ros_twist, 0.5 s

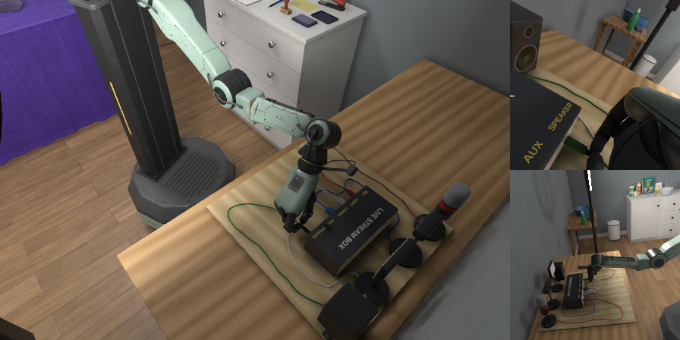R 767 -339 801, 19 -6 -98, -33 -94 0, 0, tips 22 44 129, 25 64 132, 8 55 76, -13 52 67. Camera 867 -797 1577, -30 57 -77, 88 47 1

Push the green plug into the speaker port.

twist: {linear: {x: -0.050, y: 0.096, z: 0.067}, angular: {x: -0.07, y: -0.20, z: -0.02}}
gripper: {position: 0.012}
thumb: {thumb_x: -0.001, thumb_y: -0.021, thumb_z: 0.000}
index: {index_x: -0.003, index_y: 0.024, index_z: -0.003}
middle: {middle_x: 0.000, middle_y: -0.002, middle_z: 0.019}
ring: {ring_x: 0.000, ring_y: -0.005, ring_z: 0.017}
